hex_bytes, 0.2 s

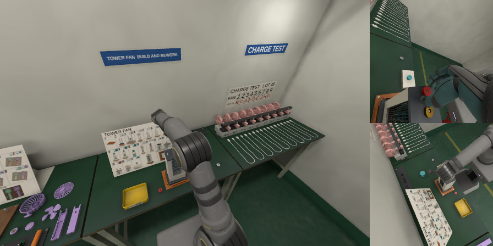R -20 520 456, 0 100 0, 91 0 -41, 31, tips 12 17 105, 20 61 105, 6 61 106. Base. Camera 776, 0 60 80, 100 0 0

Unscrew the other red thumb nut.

7FE8038068008008009DF800800800800800800800800800800800800
